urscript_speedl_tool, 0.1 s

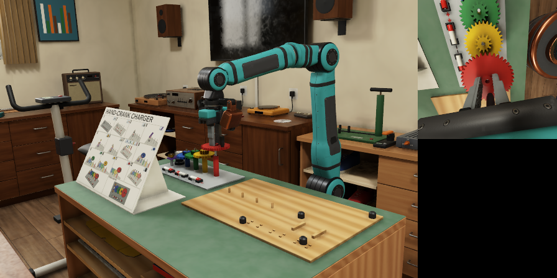R 9 310 1353, 0 100 0, 70 0 72, 21. Camera 446, -1 22 98, 100 4 0

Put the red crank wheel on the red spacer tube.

speedl(in_tool([0.001, -0.003, 0.018, 0.00, 0.00, 0.00]), a=5)
rq_move(255)
